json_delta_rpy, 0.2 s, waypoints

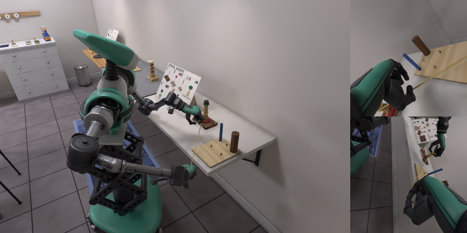R 383 -414 59, 29 6 -95, 10 99 9, 0, tips 18 40 107, 19 53 109, 7 45 63, -10 43 56, -22 42 51. L 494 -16 107, 31 -4 -95, -90 30 -31, 5, tips 18 -32 106, 18 -62 108, 6 -43 74, -10 -41 66, -22 -39 60. Base. Camera 299 -1115 840, 5 85 -52, 100 -8 -4

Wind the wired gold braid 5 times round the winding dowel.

{"right": {"position": {"x": -1.6, "y": -5.1, "z": -0.5}, "rotation": {"roll": -0.1, "pitch": 0.0, "yaw": 0.0}, "thumb": {"thumb_x": 0.9, "thumb_y": 11.7, "thumb_z": -7.8}, "index": {"index_x": 2.6, "index_y": -11.7, "index_z": -8.2}, "ring": {"ring_x": 0.0, "ring_y": -0.3, "ring_z": -0.1}, "little": {"little_x": 0.7, "little_y": -0.8, "little_z": 0.7}}, "left": {"position": {"x": 0.1, "y": -0.1, "z": 0.2}, "rotation": {"roll": 0.0, "pitch": -0.1, "yaw": 0.0}, "grip": 0.06, "thumb": {"thumb_x": 0.0, "thumb_y": 0.2, "thumb_z": 0.1}, "index": {"index_x": 0.0, "index_y": -0.2, "index_z": 0.1}, "middle": {"middle_x": 0.0, "middle_y": 0.0, "middle_z": 0.1}, "ring": {"ring_x": -0.1, "ring_y": -0.2, "ring_z": -0.3}, "little": {"little_x": 0.2, "little_y": 0.0, "little_z": -0.8}}}
